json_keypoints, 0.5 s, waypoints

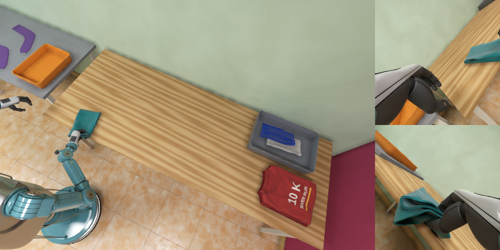R 533 -103 32, 52 7 -85, 85 11 52, 6, tips 14 32 125, 20 54 127, 1 54 126. L 578 249 162, 23 -12 -97, -86 43 -26, 37, tips 15 -21 124, 21 -73 126, 4 -73 125. Base. Camera 186 -849 1296, 44 4 -90, 24 -97 8
{"right": {"points": [471.2, -110.8, 134.3, 521.8, -104.3, 24.9, 544.3, -101.5, 38.6], "thumb": [13.9, 32.5, 125.0], "index": [20.3, 54.1, 126.5], "middle": [1.3, 53.7, 126.3]}, "left": {"points": [550.1, 262.5, 278.2, 553.5, 260.9, 154.9, 602.5, 236.4, 169.6], "thumb": [15.1, -20.9, 124.3], "index": [21.0, -72.6, 125.5], "middle": [4.4, -72.6, 124.9]}, "base": [0.0, 0.0, 0.000]}

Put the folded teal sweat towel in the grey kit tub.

{"right": {"points": [481.6, -109.4, 165.9, 530.5, -102.8, 56.0, 548.0, -100.7, 65.8], "thumb": [18.5, 64.8, 111.9], "index": [19.3, 31.6, 116.3], "middle": [4.4, 40.6, 119.7]}, "left": {"points": [550.1, 262.5, 278.3, 553.4, 260.9, 155.0, 602.5, 236.4, 169.8], "thumb": [15.3, -20.7, 124.3], "index": [21.0, -72.7, 125.5], "middle": [4.4, -72.7, 124.8]}}
